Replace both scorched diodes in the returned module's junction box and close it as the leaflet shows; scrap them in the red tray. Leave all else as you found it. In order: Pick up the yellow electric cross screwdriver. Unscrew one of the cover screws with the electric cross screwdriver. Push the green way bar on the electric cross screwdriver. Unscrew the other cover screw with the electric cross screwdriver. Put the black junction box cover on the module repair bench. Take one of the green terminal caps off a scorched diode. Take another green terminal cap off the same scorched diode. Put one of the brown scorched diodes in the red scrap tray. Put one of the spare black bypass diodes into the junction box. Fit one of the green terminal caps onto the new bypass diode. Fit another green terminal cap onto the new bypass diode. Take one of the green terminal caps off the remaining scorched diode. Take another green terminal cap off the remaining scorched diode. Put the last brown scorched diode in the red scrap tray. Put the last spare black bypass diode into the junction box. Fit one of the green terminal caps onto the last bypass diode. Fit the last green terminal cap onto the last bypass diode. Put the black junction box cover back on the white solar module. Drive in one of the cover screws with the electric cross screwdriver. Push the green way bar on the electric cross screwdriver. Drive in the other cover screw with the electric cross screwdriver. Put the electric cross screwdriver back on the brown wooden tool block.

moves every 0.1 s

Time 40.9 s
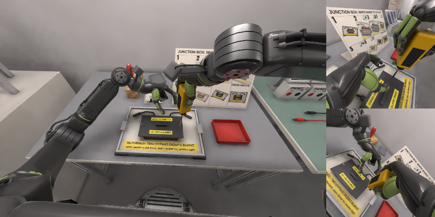C548 R516569326500600501472499596036t517521624i522571625m504572625r488567621l472567609e600526294 L505591337550571450429500430066t515494624i524413625m506412625r490460566l479461560e412594303 E504548

R501504498
R501501498
R501501498
hold
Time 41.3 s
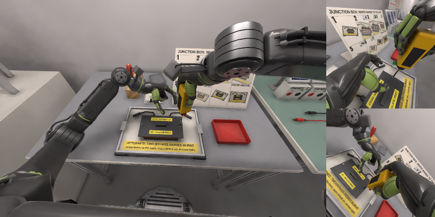C548 R517568326500600500472500596036t517521624i522571625m504572625r488567621l472567609e600526293 L505591337550571450429500430066t515494624i524413625m506412625r490460566l479461560e412594302 E504548

hold
hold
R500501498
hold
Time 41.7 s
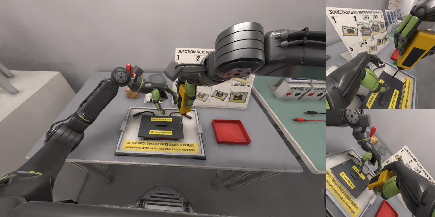C548 R517568326500600500472500596036t517521624i522571625m504572625r488567621l472567609e600526293 L505591337550571450429500430066t515494624i524413625m506412625r490460566l479461560e412594302 E504548

hold
R500494499
R500488499
R500489499
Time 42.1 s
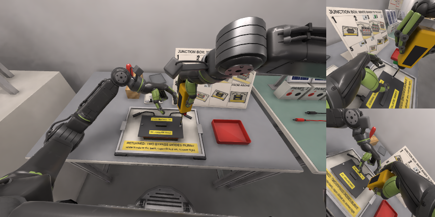C548 R517566326500600500472500596036t517521624i522571626m504572625r488567621l472567609e600525293 L505591337550571450429500430066t515494624i524413625m506412625r490460566l479461560e412594302 E504548

R500494498
hold
hold
R511494500 L498501496504495505500t500493500i500506500m500506500
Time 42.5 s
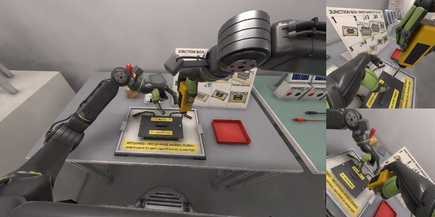C548 R517565325500600500472500596036t517521624i522571626m504572625r488567621l472567609e600524293 L505591337550571450429500430066t515494624i524413625m506412625r490460566l479461560e412594302 E504548

R524490502 L495502491508488510500t500487500i500512500m500512500
R540484503e530506473 L493504485513481516500t500488500i500512500m500512500
R551480505e535509466 L492506482516477521500t500489500i500512500m500512500e492491501
R557478506e534512463 L492508481515474524500t500491500m500511500
